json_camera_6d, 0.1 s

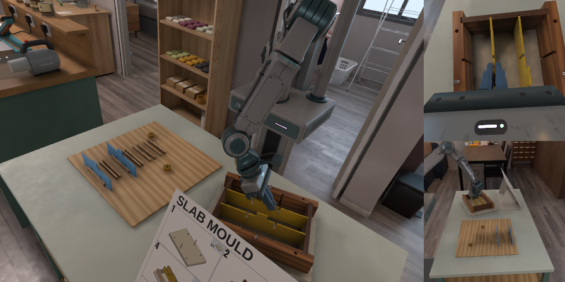R 170 183 760, 49 82 31, -37 52 -77, 3. Base. Camera 1454, 9 -80 -59
{"arm": {"position": [0.170, 0.183, 0.760], "rotation": [0.789, -0.263, -0.555, -0.371, 0.515, -0.773], "gripper": 0.003}, "base": [0.000, 0.000, 0.000]}

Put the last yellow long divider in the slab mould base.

{"arm": {"position": [0.169, 0.187, 0.763], "rotation": [0.789, -0.262, -0.555, -0.372, 0.514, -0.773], "gripper": 0.000}, "base": [0.000, 0.000, 0.000]}
